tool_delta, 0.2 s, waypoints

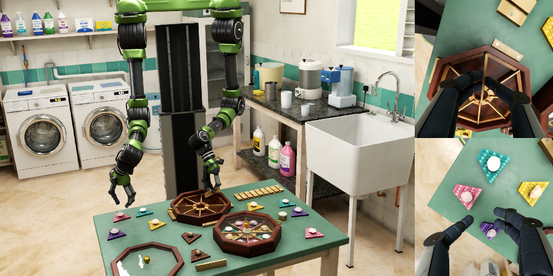R -393 826 1587, 0 100 1, 92 0 -39, 35, tips 0 -27 145, 12 25 147, -12 25 147. L -13 848 1722, 1 100 0, 69 -1 -72, 0, tips 0 8 145, 12 -7 146, -12 -8 146. Base. Camera 1747, -1 33 94, 100 4 0

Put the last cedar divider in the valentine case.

R500500500500500500501t500500500i500500500m500500500 L496499507501500502500t500486494i500511495m500512494 B500500500
